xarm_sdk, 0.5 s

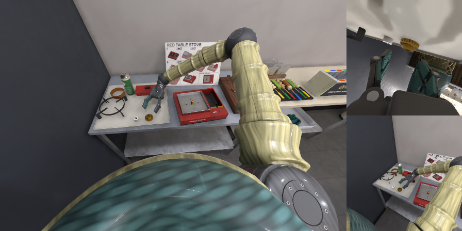R 648 -27 71, -69 61 -39, -64 -77 -7, 72. Head -17 53. Camera 122 -23 654, 58 -18 -80, -30 -95 0
arm.set_servo_cartesian([648.4, -27.4, 71.2, -169.5, 66.6, -30.1])
arm.set_gripper_position(548)
head.move(-17.4, 52.7)

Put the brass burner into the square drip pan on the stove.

arm.set_servo_cartesian([647.1, -25.4, 62.0, -178.8, 71.8, -40.3])
